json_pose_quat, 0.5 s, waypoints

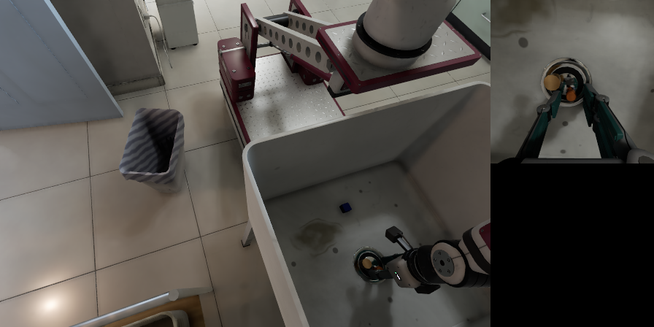R 781 -138 574, -1 1 -100, -9 100 1, 39. Camera 698 -497 1228, -41 17 -90, 31 95 3
{"arm": {"position": [0.781, -0.138, 0.574], "rotation": [0.003, 0.046, -0.999, -0.004], "gripper": 0.039}}

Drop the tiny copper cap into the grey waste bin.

{"arm": {"position": [0.781, -0.138, 0.575], "gripper": 0.000}}
